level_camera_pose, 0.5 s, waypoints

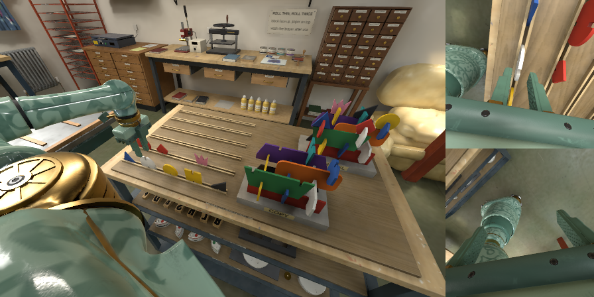R 413 230 -88, 0 100 0, 69 0 -72, 110. L -292 415 466, 0 100 0, 35 0 94, 26. Base. Head 46 41. Camera 523, 0 66 76, 100 0 0
R603557228500600500569500428110 L427604367500600500535500594026 B500500500 E500500

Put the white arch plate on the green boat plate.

L428615366500600500535500594022
